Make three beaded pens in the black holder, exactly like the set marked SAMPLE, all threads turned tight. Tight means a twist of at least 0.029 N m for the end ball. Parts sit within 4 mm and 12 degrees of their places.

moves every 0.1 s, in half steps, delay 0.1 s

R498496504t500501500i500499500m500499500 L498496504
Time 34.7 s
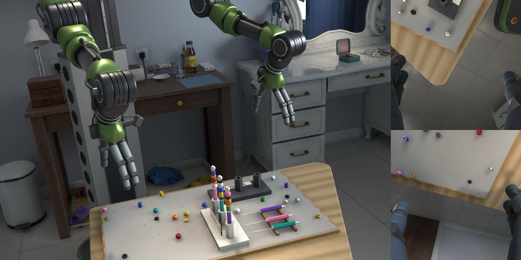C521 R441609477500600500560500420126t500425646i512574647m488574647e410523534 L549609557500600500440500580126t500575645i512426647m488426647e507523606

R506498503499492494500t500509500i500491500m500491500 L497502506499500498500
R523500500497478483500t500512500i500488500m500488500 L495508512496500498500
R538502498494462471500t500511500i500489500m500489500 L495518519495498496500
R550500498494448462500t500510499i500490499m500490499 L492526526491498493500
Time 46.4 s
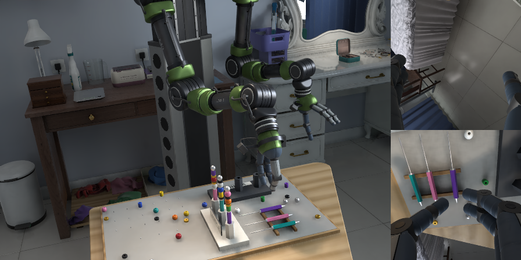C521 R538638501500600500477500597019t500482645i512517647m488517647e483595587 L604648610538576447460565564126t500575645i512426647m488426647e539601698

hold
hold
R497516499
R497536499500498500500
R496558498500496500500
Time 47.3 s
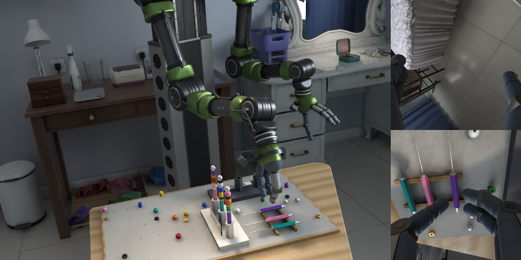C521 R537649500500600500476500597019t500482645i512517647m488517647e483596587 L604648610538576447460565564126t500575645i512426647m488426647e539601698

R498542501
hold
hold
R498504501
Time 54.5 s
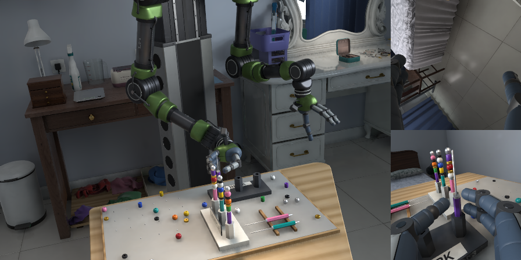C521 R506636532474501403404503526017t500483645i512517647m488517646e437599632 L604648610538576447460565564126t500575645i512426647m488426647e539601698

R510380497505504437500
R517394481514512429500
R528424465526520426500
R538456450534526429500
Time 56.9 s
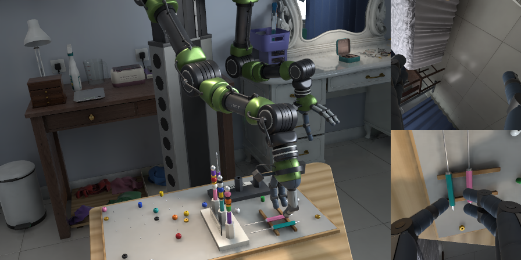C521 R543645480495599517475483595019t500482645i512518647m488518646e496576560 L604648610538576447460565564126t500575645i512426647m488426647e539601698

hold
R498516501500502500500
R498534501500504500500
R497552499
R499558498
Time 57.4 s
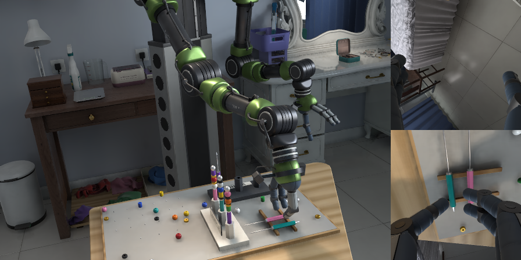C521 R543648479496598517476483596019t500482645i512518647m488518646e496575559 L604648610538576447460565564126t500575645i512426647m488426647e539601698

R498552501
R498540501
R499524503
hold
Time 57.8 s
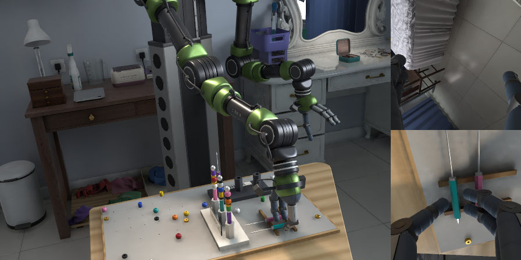C521 R543656479496598517477482596019t500482645i512518647m488518646e498572557 L604648610538576447460565564126t500575645i512426647m488426647e539601698

hold
hold
hold
Rt500503500i500494499m500497500
Rt500504500
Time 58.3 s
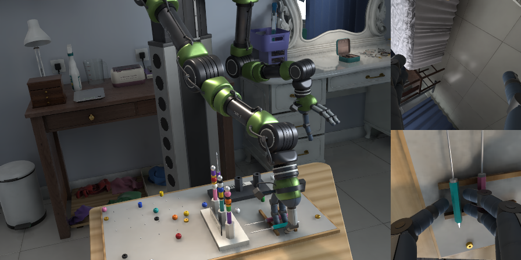C521 R543657479496598517477483596018t500482645i512517647m488517646e498572557 L604648610538576447460565564126t500575645i512426647m488426647e539601698

Rt500504500i500494499m500497500
Rt500504500i500495500m500496501
Rt500504500i500496500
Rt500499500i500501500m500496500
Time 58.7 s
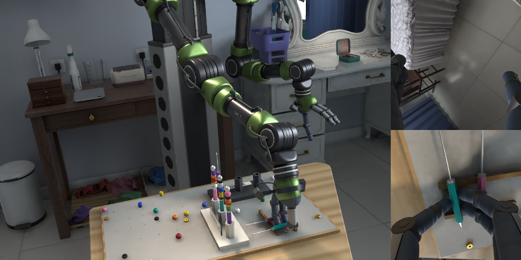C521 R543657479496599517477483596009t500487645i512512647m488514647e498572557 L604648610538576447460565564126t500575645i512426647m488426647e539601698

Rt500502499i500498499m500499499
Rt500505498i500495498m500496498
Rt500509496i500493497m500495497
Rt500508497
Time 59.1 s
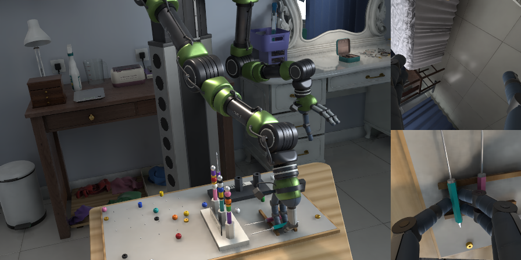C521 R543657479496598517477483596007t500488645i512511646m488513646e498572557 L604648610538576447460565564126t500575645i512426647m488426647e539601698

Rm500494498
Ri500493498
R498494504
R498480504
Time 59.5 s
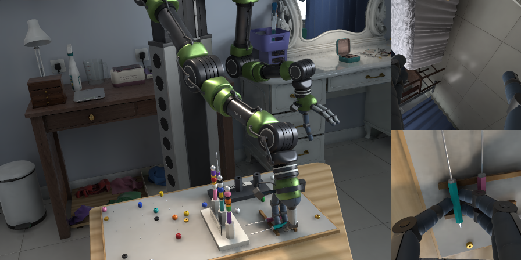C521 R543657479496598517477483596006t500489644i512511646m488513646e498572557 L604648610538576447460565564126t500575645i512426647m488426647e539601698

R496462509496498505500
R492448526482488517500
R483442550468478533500
R473444576456468547500
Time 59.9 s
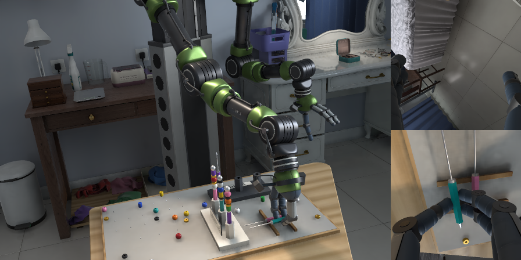C521 R542651482489599510473488596006t500489644i512511647m488513646e496579564 L604648610538576447460565564126t500575645i512426647m488426647e539601698

R462448597447464557500
R457454604443462561500
R457462604442460562500
R459468599443460564500
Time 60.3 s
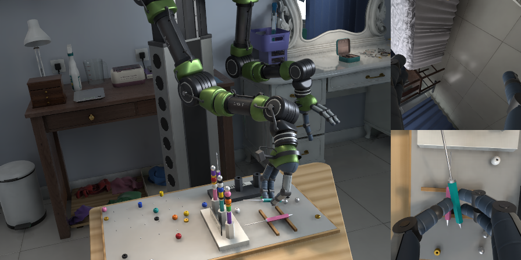C521 R536643495461589478456503590006t500489644i512511647m488513646e490593586 L604648610538576447460565564126t500575645i512426647m488426647e539601698

R461474595441460565500
R462476592441458565500
R460476593441458565500
R456474598443458564500
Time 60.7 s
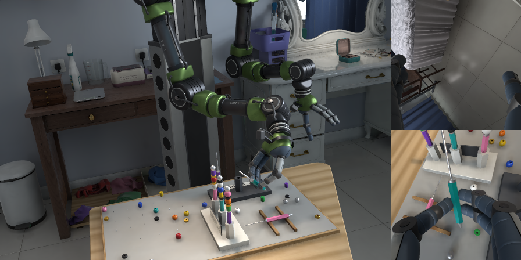C521 R529639509444561444436510576006t500489644i512511647m488513646e479600604 L604648610538576447460565564126t500575645i512426647m488426647e539601698

R451474606442458562500
R449478607443460561500
R452484600446462558500
R464496577454468548500
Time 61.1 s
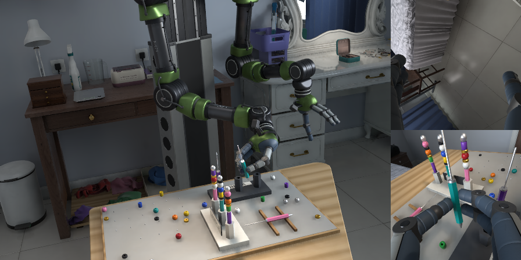C521 R522634524445522420419506558006t500489644i512511647m488513646e463603616 L604648610538576447460565564126t500575645i512426647m488426647e539601698

R477508551464474537500
R488510528478484525500
Rt500505498i500492496
hold
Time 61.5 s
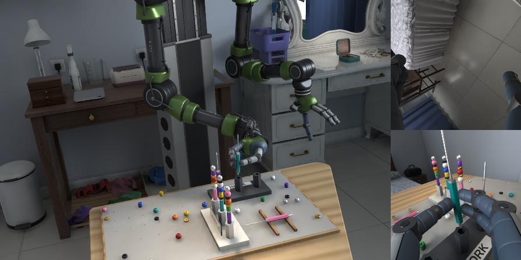C521 R520635530452501412412500548006t500489644i512511647m488513646e457603619 L604648610538576447460565564126t500575645i512426647m488426647e539601698

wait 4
R498500501
R497500499
hold
hold
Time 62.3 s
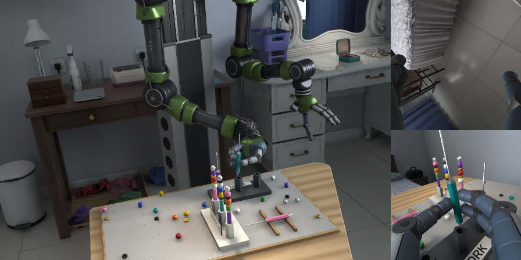C521 R519635530453500412412500547006t500488644i512510646m488512646e457603619 L604648610538576447460565564126t500575645i512426647m488426647e539601698

hold
R500502500499514494500
R500506500497528488500
R502508499496538481500
R503510501496540481500
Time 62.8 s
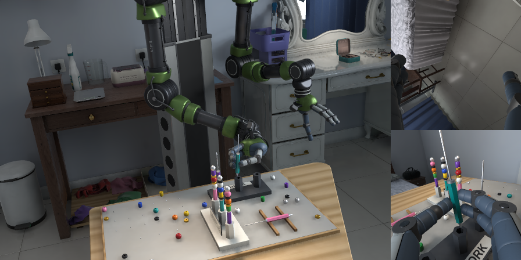C521 R519636530446501416416503554006t500488644i512510646m488512646e463603616 L604648610538576447460565564126t500575645i512426647m488426647e539601698

R503520501497530488500
R501530502
R498536501
R497534502
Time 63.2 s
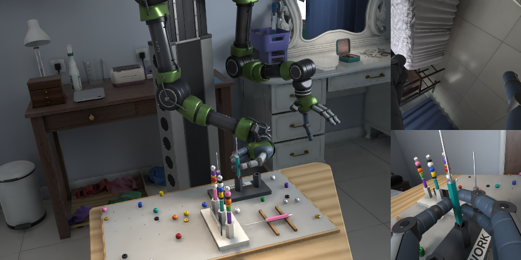C521 R520639530434503425426509566006t500488644i512510646m488512646e471603613 L604648610538576447460565564126t500575645i512426647m488426647e539601698

R498524501
hold
hold
hold
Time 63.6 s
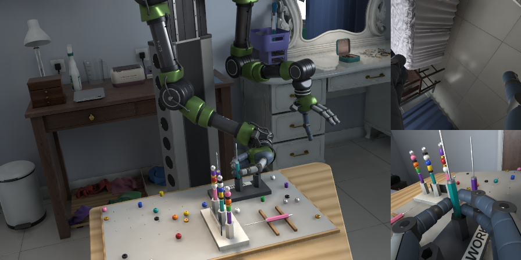C521 R519643530433503426426509567006t500488644i512510646m488512646e473602612 L604648610538576447460565564126t500575645i512426647m488426647e539601698

hold
Rt500504499i500495498m500495498
R498500501t500501499i500498499m500498499
Rt500499500i500501500m500501500
Rt500498500i500502500m500502500
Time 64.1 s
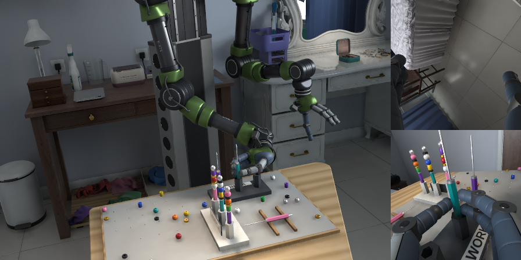C521 R519643530433504425426509567007t500488645i512510646m488513646e473602612 L604648610538576447460565564126t500575645i512426647m488426647e539601698

Rt500497500i500503500m500504500
Rt500497500i500503500
hold
Rt500499500m500503500
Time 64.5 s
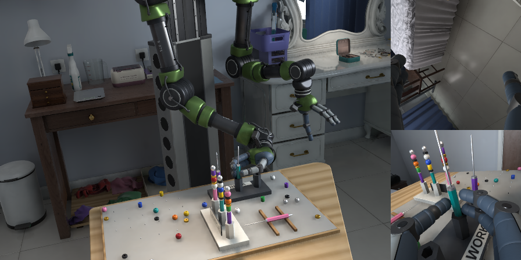C521 R519643530433504425426509567013t500484644i512514646m488516646e473602612 L604648610538576447460565564126t500575645i512426647m488426647e539601698

R500498504
R511486514
R522468529499500498500
R526438531498498489500t500499500i500502500m500499500
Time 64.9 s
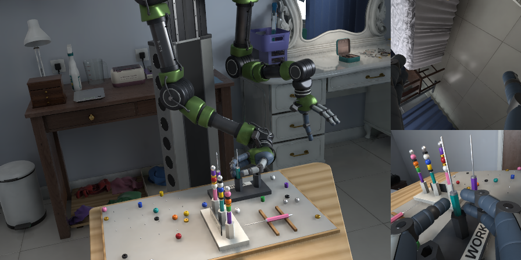C521 R520643530433504425426509567015t500484645i512514646m488518646e473602612 L604648610538576447460565564126t500575645i512426647m488426647e539601698

R521416527498496480500t500498501i500503500
R510410517497494460500
R504416507500492442500
R502422492508496428500
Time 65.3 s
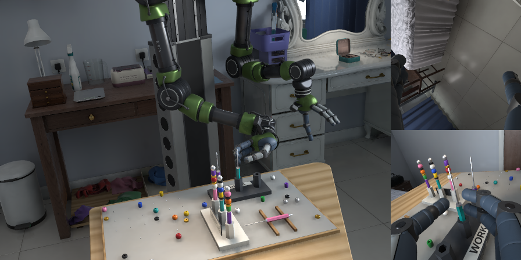C521 R524631534436511424426519565018t500482645i512517646m488517646e467603615 L604648610538576447460565564126t500575645i512426647m488426647e539601698

R507428473520502423500
R517442446532510425500m500501500
R525460420542514429500
R534480401547514430500
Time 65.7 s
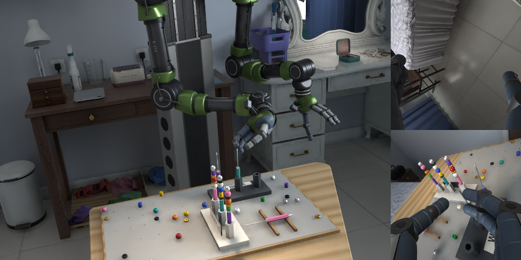C521 R525622530446543428439539569018t500482645i512517646m488517646e466603614 L604648610538576447460565564126t500575645i512426647m488426647e539601698

R538496392550512431500
R537518390554508433500
R535540391557506436500
R534560392561504438500
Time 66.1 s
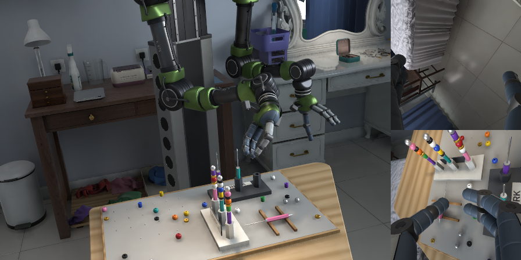C521 R531623514463577448459536583019t500482645i512517646m488518646e476601605 L604648610538576447460565564126t500575645i512426647m488426647e539601698

R534572389563506442500
R534578392563508449500
R532578397558508456500
R524572419551508468500
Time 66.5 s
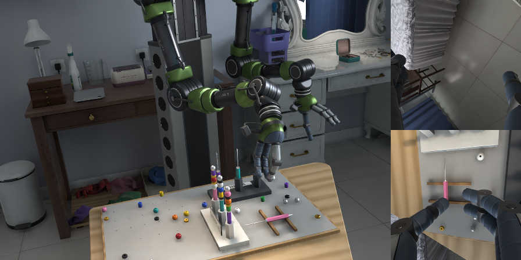C521 R536633499485595474469520593019t500482645i512517646m488518646e482598593 L604648610538576447460565564126t500575645i512426647m488426647e539601698

R516560444540506477500
R508540470524504486500
hold
hold
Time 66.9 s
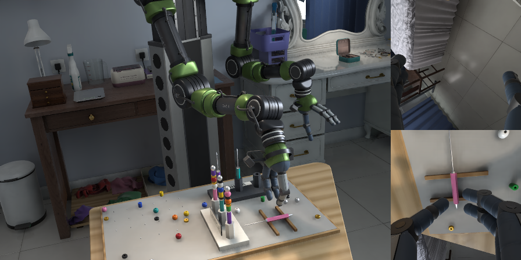C521 R540644489500600499475501597019t500482645i512517646m488518646e487591578 L604648610538576447460565564126t500575645i512426647m488426647e539601698

hold
hold
hold
hold
hold
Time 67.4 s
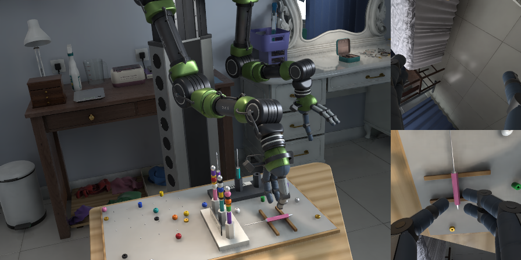C521 R540645488501600499475501597019t500482645i512517646m488518646e487591578 L604648610538576447460565564126t500575645i512426647m488426647e539601698

R501498502
hold
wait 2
R498518501
R498536501501498502500
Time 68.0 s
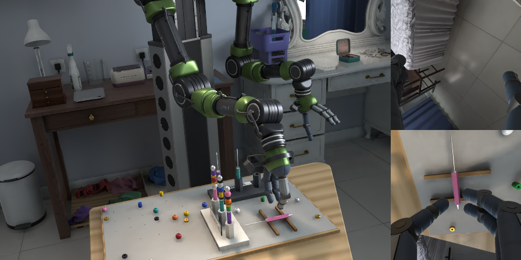C521 R541645488501600499475501597019t500482645i512517646m488518646e488590578 L604648610538576447460565564126t500575645i512426647m488426647e539601698

R498554501
R499558503
R499554503
R499542503
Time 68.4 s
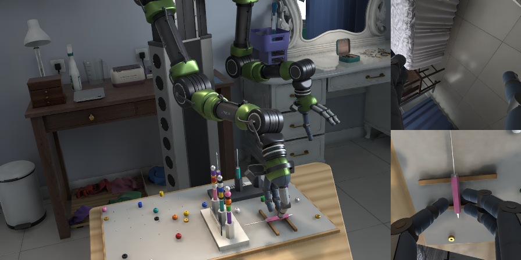C521 R540653488500600500474500597019t500482645i512517646m488518646e488590577 L604648610538576447460565564126t500575645i512426647m488426647e539601698

hold
hold
hold
hold
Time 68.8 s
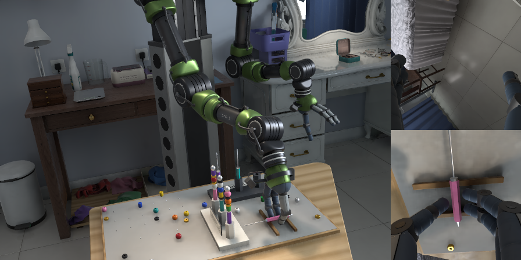C521 R540657488500600500474500597019t500482645i512517646m488518646e488590577 L604648610538576447460565564126t500575645i512426647m488426647e539601698

hold
Rt500505500i500495500m500496500
hold
Rt500505500m500496500
Rt500505500i500495500m500496500
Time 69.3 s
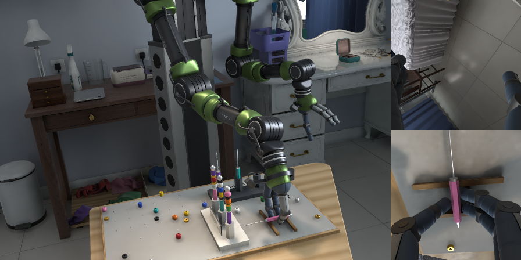C521 R540657488500600500474500597011t500486646i512513647m488515646e488590577 L604648610538576447460565564126t500575645i512426647m488426647e539601698

Rt500505500i500495500m500496500
Rt500501500i500499500m500500501
R498500501t500504498i500497498m500498499
Rt500507496i500495497m500495497
Rt500509496i500493497m500494497
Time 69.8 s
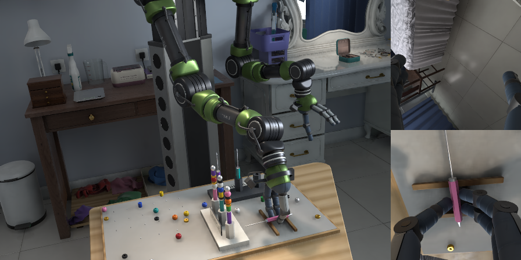C521 R540657488500600500474500597008t500488645i512512647m488513646e488590577 L604648610538576447460565564126t500575645i512426647m488426647e539601698

hold
Rm500494498
R499498503
R499488503
R499472505
R497454515489492509500
R498446532475482524500
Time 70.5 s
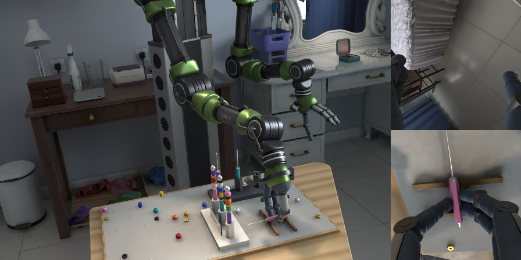C521 R540655489500600500474500597007t500488645i512512646m488513646e488591578 L604648610538576447460565564126t500575645i512426647m488426647e539601698

R497444553458470539500
R493446574448462549500
R491452587442458555500
R488458593439456557500
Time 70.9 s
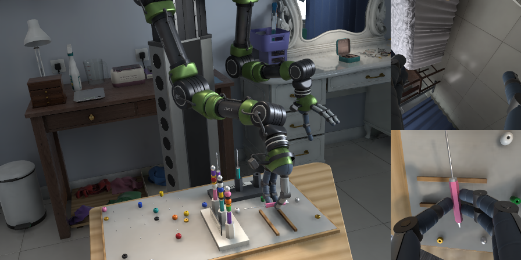C521 R539647496482596478458513590007t500488645i512512646m488513646e484597591 L604648610538576447460565564126t500575645i512426647m488426647e539601698

R487466591437456558500
R487472589437456558500
R487474584437454558500
R487476584437454558500
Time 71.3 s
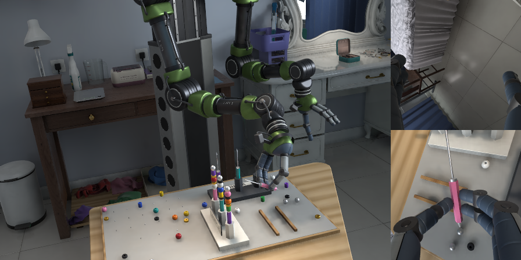C521 R537641509465575444434523571007t500488645i512512646m488513646e475602607 L604648610538576447460565564126t500575645i512426647m488426647e539601698

R486474590437454558500
R484474598437454558500
R481474602437454558500
R483480596438456555500
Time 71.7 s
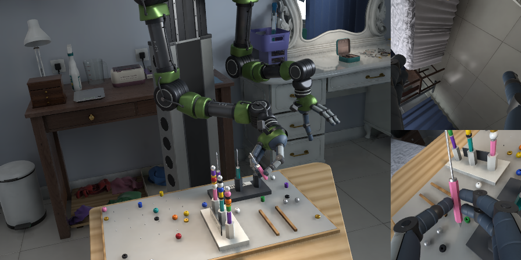C521 R535636522464540416413518546007t500488645i512512646m488513646e462603616 L604648610538576447460565564126t500575645i512426647m488426647e539601698

R486492578445460549500
R489504553456468540500
R493510532470478527500
hold
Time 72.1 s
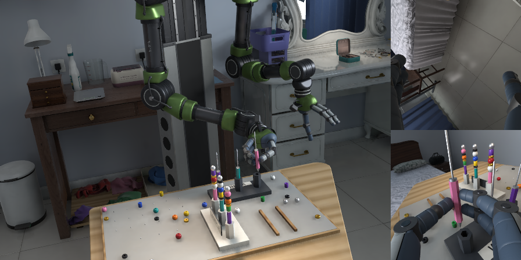C521 R534634533477506403403503524007t500488645i512512646m488513646e453603620 L604648610538576447460565564126t500575645i512426647m488426647e539601698

R498506508
hold
hold
hold
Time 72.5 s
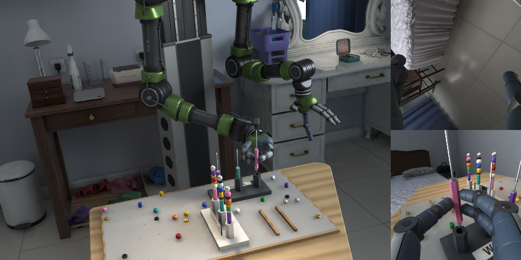C521 R533635534480500402402500520007t500488645i512512646m488513646e452603620 L604648610538576447460565564126t500575645i512426647m488426647e539601698

R499506498499512498500
R499516498497522495500
R500528500497522495500
R500536500
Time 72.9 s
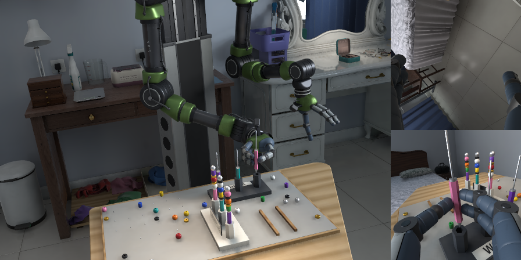C521 R533637534474500403403502526007t500488645i512512646m488513646e457603618 L604648610538576447460565564126t500575645i512426647m488426647e539601698

R498540501499508498500
R498536501
hold
R498512501
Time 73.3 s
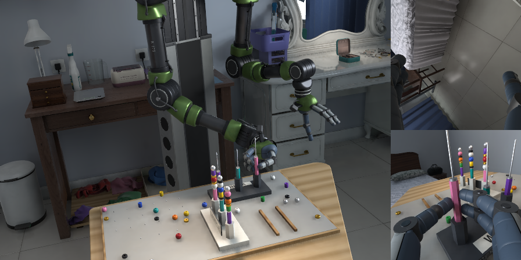C521 R533642534469499405405503531007t500488645i512512646m488513646e462603617 L604648610538576447460565564126t500575645i512426647m488426647e539601698

hold
hold
hold
Rt500504499i500496499m500497499
Rt500501500i500499500m500499500
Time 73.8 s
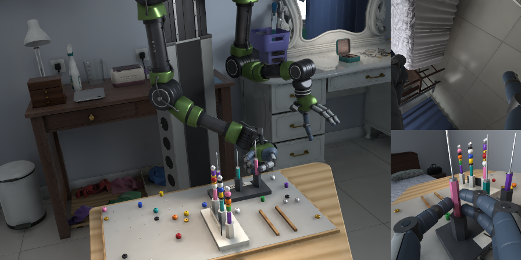C521 R533643534469499405405503531007t500488645i512512646m488513646e462603616 L604648610538576447460565564126t500575645i512426647m488426647e539601698

Rt500498500i500502500m500502500
Rt500497500i500503500m500503500
Rm500503500
R498500501
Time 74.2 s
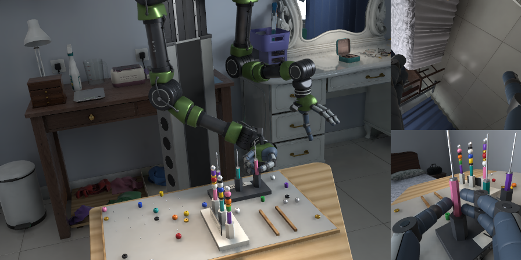C521 R533643534469499405405503531012t500486646i512515647m488514646e462603616 L604648610538576447460565564126t500575645i512426647m488426647e539601698

Rm500502500
hold
R502492511m500501500
R507480528
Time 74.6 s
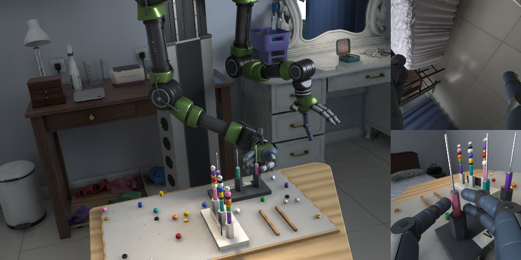C521 R533644534469499405405503531014t500485646i512516647m488517646e462603617 L604648610538576447460565564126t500575645i512426647m488426647e539601698

R512460540502502496500
R514440540510506489500t500499500m500499500
R513436530523512480500t500498500
R511450519536520467500
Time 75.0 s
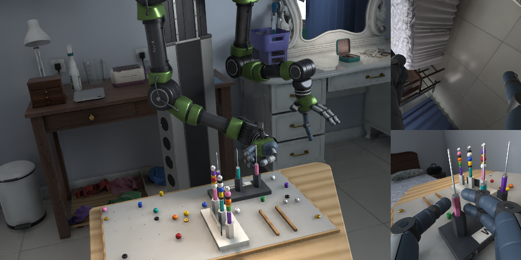C521 R535638539468503405406505533015t500484646i512516647m488517646e459603617 L604648610538576447460565564126t500575645i512426647m488426647e539601698

R512470512547526458500
R515486510553530452500
R517494509556532449500
R518498510557532448500
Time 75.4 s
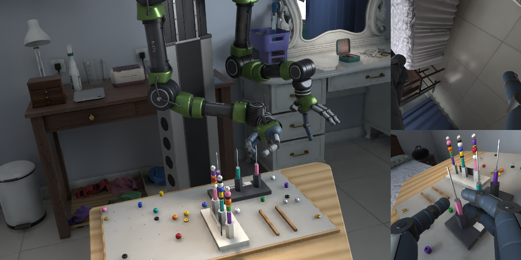C521 R536634541460528413412514545016t500483646i512516647m488516646e461603617 L604648610538576447460565564126t500575645i512426647m488426647e539601698

R518504510559532447500
R521506511559532447500
R521512511559532447500
R523514512557532448500
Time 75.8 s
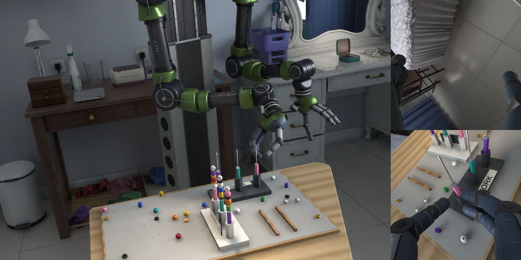C521 R540636543461567437428520566016t500483646i512516647m488516646e467603615 L604648610538576447460565564126t500575645i512426647m488426647e539601698

R523518512557532448500
R524522514558534449500
R524524514558532449500
R523524512557532450500
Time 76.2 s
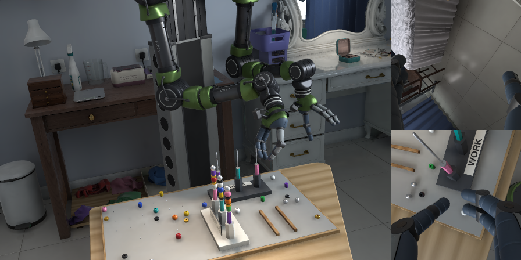C521 R543639545473589463444516581016t500483646i512516647m488516646e470603613 L604648610538576447460565564126t500575645i512426647m488426647e539601698

R519522509550528454500
R517518509540524462500
R511512507529516474500
hold
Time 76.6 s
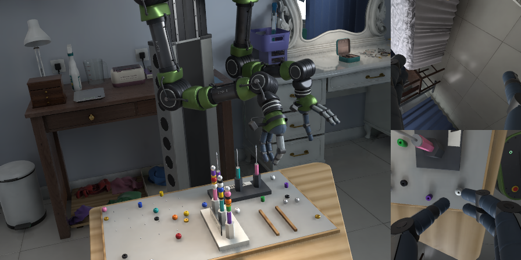C521 R548643547495600495462503592016t500483646i512516647m488516646e471602611 L604648610538576447460565564126t500575645i512426647m488426647e539601698

R502502503
R499500503502502496500
hold
R498500501
